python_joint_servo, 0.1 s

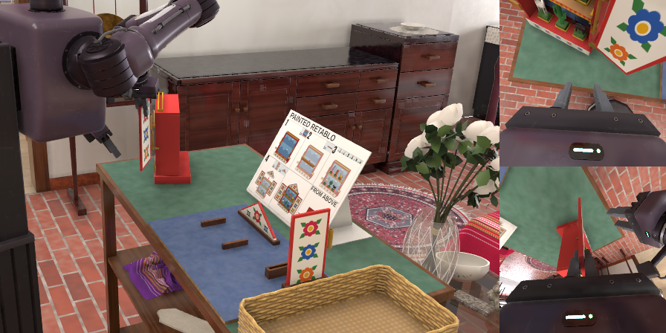R joints 113 -8 -108 97 -55 -3 156, 421 182 274, 32 27 -91, -65 76 0, 7. L joints 61 91 -107 136 -17 -38 -88, 365 269 133, 52 -10 -85, -20 -98 0, 41. Torso joints 828. Base. Camera -577 -1342 825, 64 67 -37, 74 -68 4
right.servo_j([1.971, -0.142, -1.891, 1.691, -0.968, -0.049, 2.730])
right.gripper.move(0.007)
left.servo_j([1.072, 1.584, -1.864, 2.368, -0.290, -0.663, -1.540])
left.gripper.move(0.041)
torso.move(0.828)
base.move(0.000, 0.000, 0.000)

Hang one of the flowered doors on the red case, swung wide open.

right.servo_j([1.961, -0.139, -1.883, 1.682, -0.977, -0.052, 2.717])
right.gripper.move(0.000)
left.servo_j([1.074, 1.586, -1.862, 2.371, -0.296, -0.663, -1.536])
torso.move(0.827)
